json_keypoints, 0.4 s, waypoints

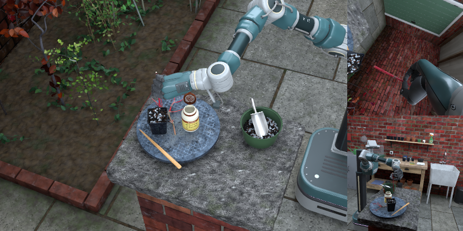R 554 -671 281, -32 -89 -32, 93 -36 7, 0, tips 17 36 106, 19 51 108, 7 45 65, -10 42 57, -22 41 52. Camera 1463 -123 1416, -55 -30 -78, -40 91 -7
{"arm": {"points": [592.2, -564.1, 319.4, 544.4, -667.5, 280.5, 563.0, -674.7, 281.9], "thumb": [17.5, 36.4, 106.4], "index": [19.2, 51.4, 108.3], "middle": [6.8, 44.6, 65.1], "ring": [-10.0, 42.5, 57.5], "little": [-21.6, 41.4, 52.3]}}

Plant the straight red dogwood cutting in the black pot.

{"arm": {"points": [585.4, -580.7, 270.4, 542.4, -689.6, 242.3, 561.5, -695.5, 242.6], "thumb": [17.9, 39.8, 105.1], "index": [20.1, 47.5, 105.9], "middle": [6.8, 44.1, 66.7], "ring": [-10.0, 41.9, 59.0], "little": [-21.1, 40.3, 53.8]}}
